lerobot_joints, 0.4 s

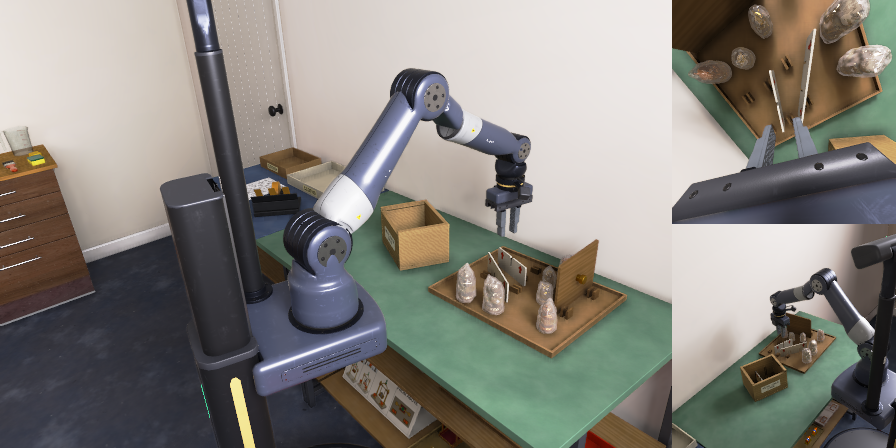R joints -8 52 65 0 62 99, 611 73 142, 0 0 -100, -100 2 0, 28. Torso joints 562. Base. Camera -238 -882 782, 33 84 -43, 91 -40 -9
{"j1.pos": -7.5, "j2.pos": 52.4, "j3.pos": 65.1, "j4.pos": -0.1, "j5.pos": 62.4, "j6.pos": 98.8, "grip.pos": 25, "t1.pos": 562.0, "forward.pos": 0.0, "left.pos": 0.0, "turn_left.pos": 0.0}

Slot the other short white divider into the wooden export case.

{"j1.pos": -5.9, "j2.pos": 54.4, "j3.pos": 64.5, "j4.pos": -0.1, "j5.pos": 60.6, "j6.pos": 103.4, "grip.pos": 25, "t1.pos": 562.0, "forward.pos": 0.0, "left.pos": 0.0, "turn_left.pos": 0.0}
